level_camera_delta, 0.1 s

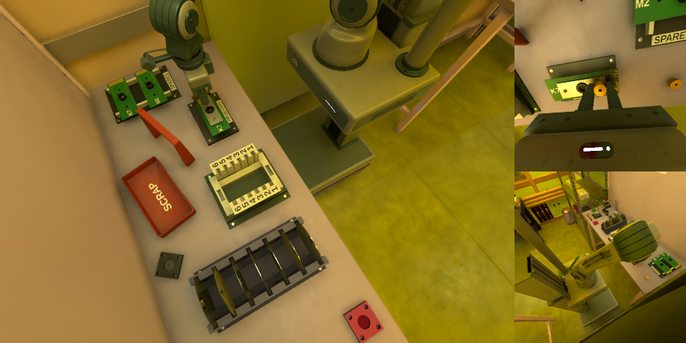R -166 529 436, -1 100 0, -40 -1 91, 22. Base. Camera 1440, -3 93 37, 100 4 0

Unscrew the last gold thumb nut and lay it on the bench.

R499503500500547500511 B500500500
